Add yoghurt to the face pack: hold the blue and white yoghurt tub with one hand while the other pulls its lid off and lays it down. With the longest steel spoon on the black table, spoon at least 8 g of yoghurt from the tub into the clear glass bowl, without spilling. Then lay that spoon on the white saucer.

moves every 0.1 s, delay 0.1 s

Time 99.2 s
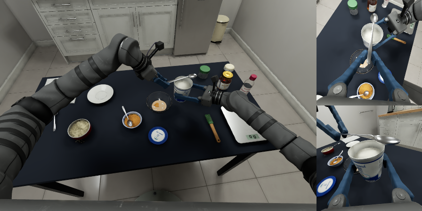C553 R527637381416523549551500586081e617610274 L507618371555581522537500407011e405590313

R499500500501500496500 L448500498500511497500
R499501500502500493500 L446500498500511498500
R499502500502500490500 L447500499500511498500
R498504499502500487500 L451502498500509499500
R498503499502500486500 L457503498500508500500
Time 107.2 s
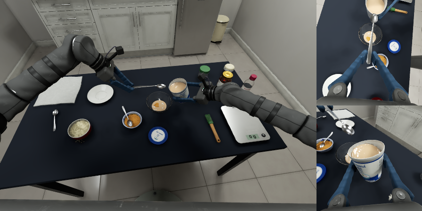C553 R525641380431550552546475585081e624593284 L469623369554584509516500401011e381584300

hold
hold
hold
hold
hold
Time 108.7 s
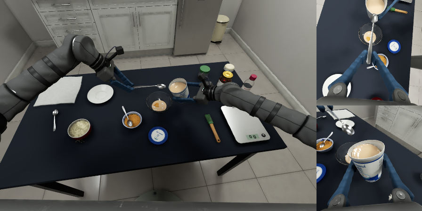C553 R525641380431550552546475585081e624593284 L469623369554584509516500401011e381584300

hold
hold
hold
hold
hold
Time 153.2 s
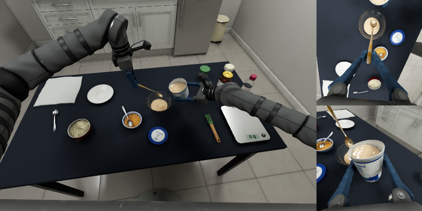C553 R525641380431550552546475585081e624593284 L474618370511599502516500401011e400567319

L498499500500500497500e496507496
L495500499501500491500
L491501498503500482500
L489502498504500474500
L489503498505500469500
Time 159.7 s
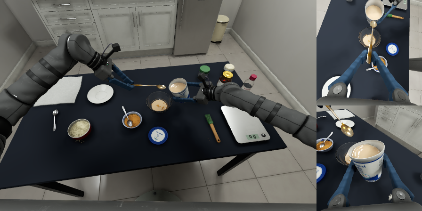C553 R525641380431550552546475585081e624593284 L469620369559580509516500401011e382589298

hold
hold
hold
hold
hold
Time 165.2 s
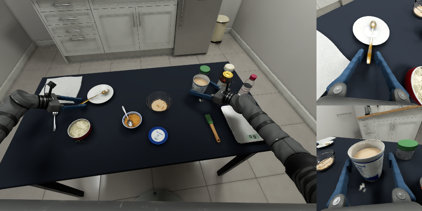C553 R556653403432523570572501570118e609615277 L394662377558567547563500422036e368601266

R507495493 L497491498500500500540
R513491487 L494482496500500500540
R518486481 L491473492499500500540e488488490
R522480477 L487462489499500500540
R524474476 L484455487500500500539
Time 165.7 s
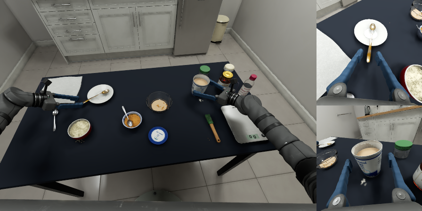C553 R562648397432524570572500569118e617612271 L391654375557567547563500423065e364597262

R524466475 L482451486
R524460476 L483454485
R522456477501499500500e535468477 L487462489
R520459479 L492475492
R515468484 L496487496
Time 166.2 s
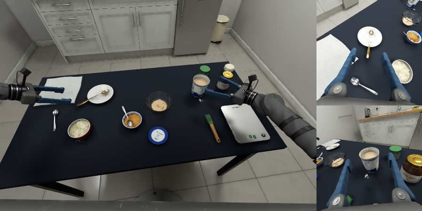C553 R571634387433524570572500569118e629604262 L385637370557567548564501423080e357588256

R510479489
R505489495
hold
hold
R500500500
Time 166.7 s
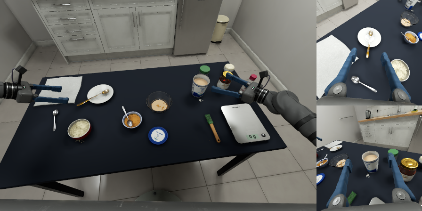C553 R575626384432523570572500570118e635596258 L384634369557567547563500423080e356585256

hold
hold
hold
hold
hold
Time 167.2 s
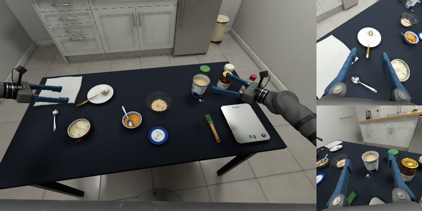C553 R575626384432523570571500570118e635597258 L384635369558567547563500423080e356586256

hold
hold
hold
hold
hold
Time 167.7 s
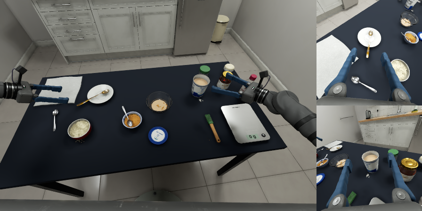C553 R575626384432523570571500570118e635597258 L384635369558567547563500423080e356586256

hold
hold
hold
hold
hold
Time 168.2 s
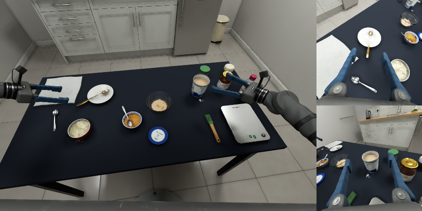C553 R575626384432523570571500570118e635597258 L384635369558567547563500423080e356586256

done
